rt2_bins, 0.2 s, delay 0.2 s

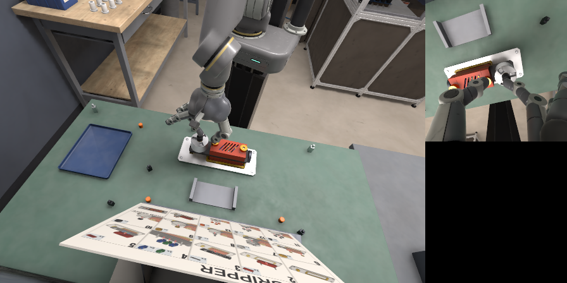R 447 66 130, 0 0 -100, -1 -100 0, 29, tips 0 -27 176, 30 124 157, 0 25 178, -30 124 157. Base. Camera 817 231 641, -56 -22 -80, -47 88 9

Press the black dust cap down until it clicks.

0 128 128 123 128 128 128 208 128 128 128 128 128 128 128 128 128 128 128 128 128 128 128
